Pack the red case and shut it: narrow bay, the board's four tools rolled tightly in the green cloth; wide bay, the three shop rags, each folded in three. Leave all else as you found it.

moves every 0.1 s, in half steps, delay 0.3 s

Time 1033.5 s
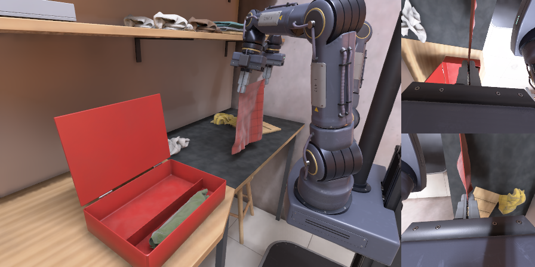C523 R575548502494600504418493556002e656497495 L539548450483598487581507442002e572493383

R450504533516500523500 L449504532518506519500
R436506541519498528500 L436506541522508526500
R436504541520498530500 L437506542522506529500
R439504541520500530500 L437504542521506527500
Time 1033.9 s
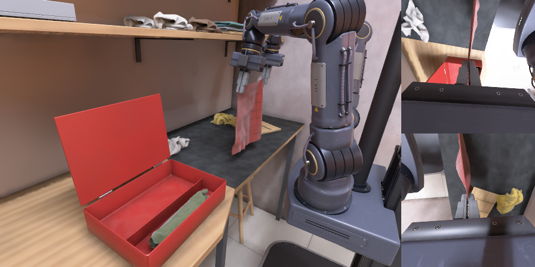C523 R572548504491599506418489556002e656497496 L537548452479597490581511442002e572493383

R440504540519500528500 L439504541520506525500
R440506540517500525500 L440506540518506524500
R442508539516500523500 L442508539517506522500
R442508539516500523500 L442508539516504520500
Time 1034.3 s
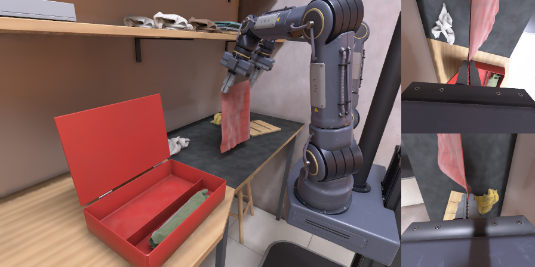C523 R559550513471594519422465553002e654497496 L523550461461592506574534442002e571494384

R444506538516500523500 L445508537515504522500
R449506535515500522500 L449508535513504520500
R454508531512500518500 L452508530512504518500
R466508521508500512500 L466508521508502512500
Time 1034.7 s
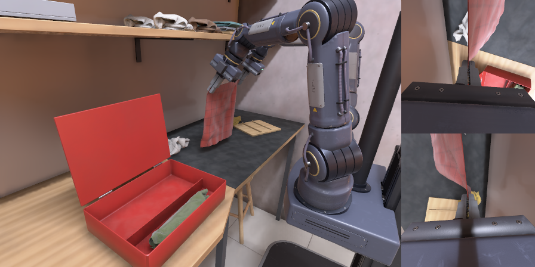C523 R546551522456585529430447548002e650497499 L511551470448584518565552445002e569494387

R477508513506500508500 L478510515504502507500
R487510509 L485512510503502505500
R492516506502500503500 L491516504503502505500
R500524500 L501524497
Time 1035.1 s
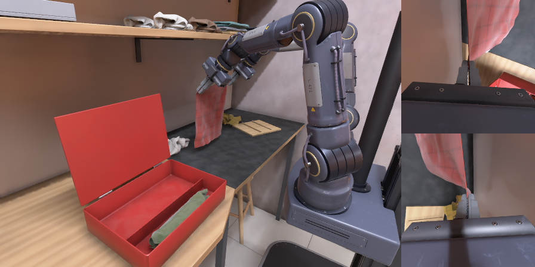C523 R536554528447577536437436543002e645498501 L501553476439576525557563447002e568495391

R510532493 L509530492
R517534489 L517534489
R520536487 L520536487
R528538481 L528538481499498498500
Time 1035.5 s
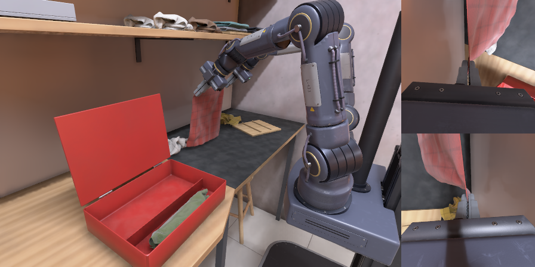C523 R534557530445575537438434542002e643499502 L499557478438573527555566448002e567495392

R535538477499500498500 L534538475498498497500
R539538472498500497500 L539540472
R539540472 L540540473498500497500
R540540473498500497500 L540540473498500497500
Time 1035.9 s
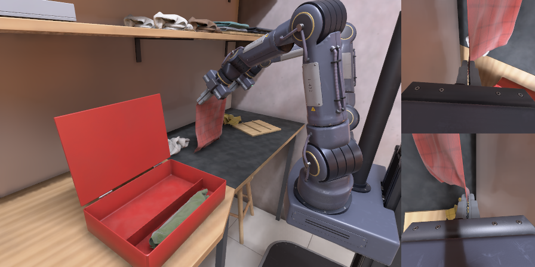C523 R538565527445575537438433542002e646498501 L503565475438573527555566448002e568495392

R541542472497500495500 L539542472497500495500
R541540472497500495500 L540542470497498495500
R542542469497500495500 L542542469496498493500
R542544469496500493500 L545544470496498493500
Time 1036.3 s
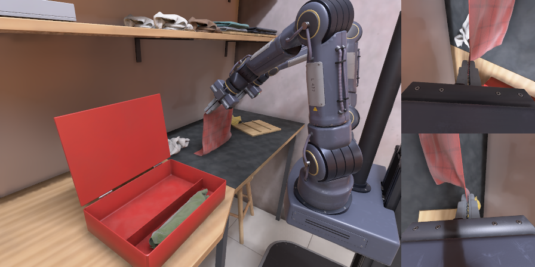C523 R546574522446576536437435543002e649497499 L511574470439575526557564448002e570494389

R543544471496500493500 L543544471496498493500
R543544471497500492500 L542544469496498493500
R543542471496500493500 L542542469496500493500
R542542469496500493500 L542542469496500493500
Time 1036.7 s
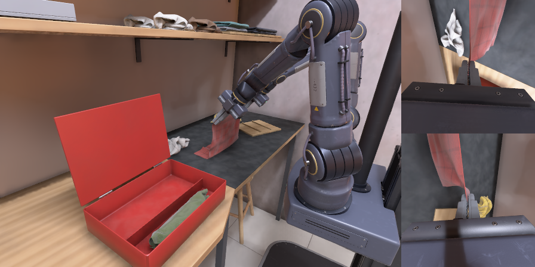C523 R555583516449579534435439545002e652497497 L519583464442578523560560447002e572494388

R542542469494500492500 L543542471496498493500
R541538472494500492500 L541538472494498492500e511498509
R541536472494500492500 L541536472494498492500
R543534471494500492500 L542534469494498492500
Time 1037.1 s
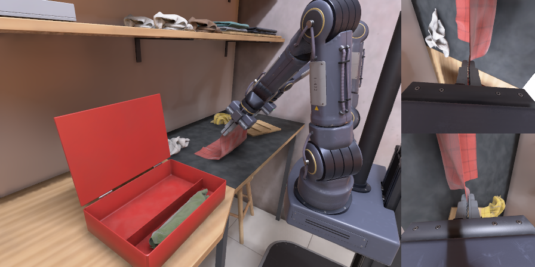C523 R564592510453583532432444547002e653497496 L528592458446581520563555445002e573493388

R540532470494500492500 L540534470494498492500
R539530472496500493500 L541532472494498492500
R540532470494500492500 L541532472494500492500
R543534471494500492500 L542532469494500492500
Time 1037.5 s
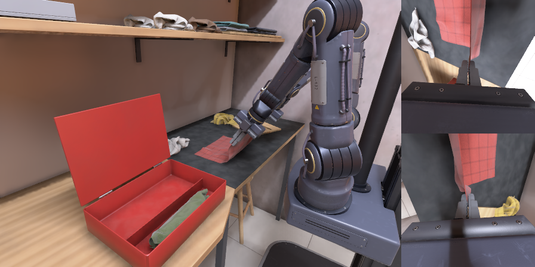C523 R572600504458586528429450549002e653497496 L537600452450585516566550444002e575493390

R538530474494500492500 L537530473496498493500
R523518484 L523518484
R509506492 L508506494499500498500
hold
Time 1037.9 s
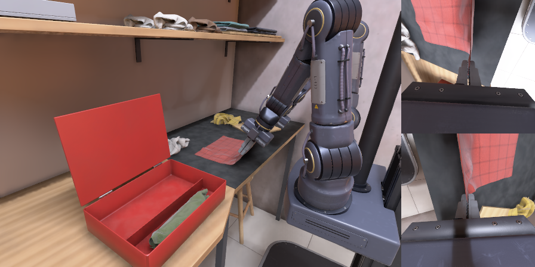C523 R580607498463590525426455551002e653497496 L545607446455588512569544443002e575493392

hold
hold
R491494508493500490500 L492494506495498489500
R480490516487500480500 L480490513490496478500
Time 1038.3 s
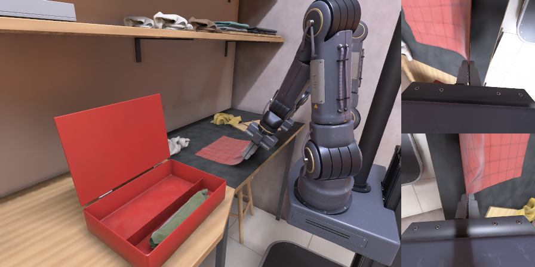C523 R583610496465591524425458551002e652497496 L548610444456589511571542443002e576493393

R472488516484500477500 L472488516489496473500
R474490515483500475500 L474490515489496473500
R475492517483500475500 L475492517488496472500
R475496517483500475500 L475496517490496471500
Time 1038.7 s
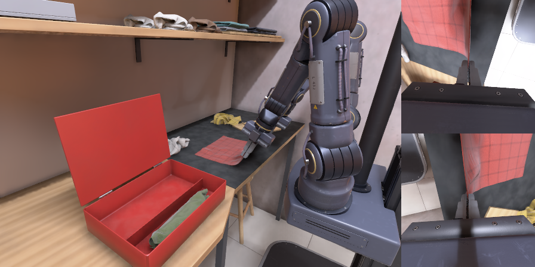C523 R581609498471594520423465553002e651497498 L546609446463593507574534442002e573494392

R473500518483500475500 L473500518490496471500
R475500517483500475500e448530545 L474502515490498471500
R475504517483500475500e444534545 L475506517492498470500
R477510516483500475500 L475510517493498471500
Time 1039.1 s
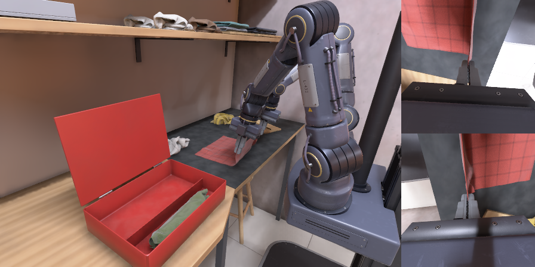C523 R576607502489599508418486556002e643500503 L540607450482598499581514443002e564496394

R477514516483500475500 L475512517491500472500
R477516516484500477500 L476514514491500472500
R477516516484500477500 L478516515489500473500
R478518515484500477500 L478518515488500475500
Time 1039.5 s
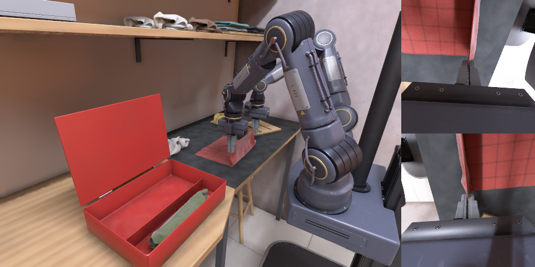C523 R570608505507600496418508556002e631506512 L535609454504600492583492444002e555501401

R481522515485500478500 L480522513486500476500
R483522514485500478500 L481522511485500478500
R483524511485500478500 L482524509484500480500
R483526511484500477500 L483526511484498480500
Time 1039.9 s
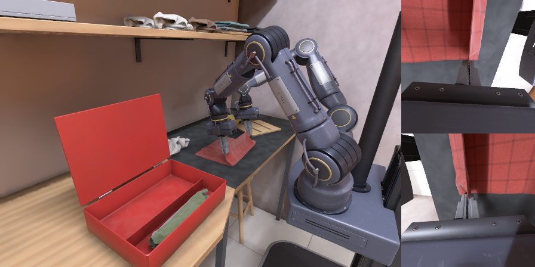C523 R565611508522597485420526554002e618515519 L530611457521597485579474445002e544510409

R485526510484500477500 L485528510484500477500
R488526508485500478510 L487526506485500478507
R497514502491500487507 L496514501491500487500
R505502497497500495514 L504500495497500495514
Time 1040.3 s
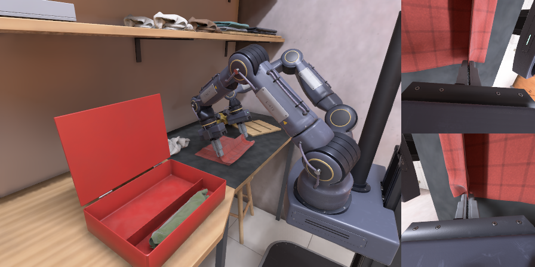C523 R561617512539588474427547550002e607527523 L525617460538589474573453450002e536522419

R508492494 L508492494
R507492496501500502509 L507494496501500502511
R498494501502500503500 L498496501502500503500
R490496507505500504511 L490496507503500505500
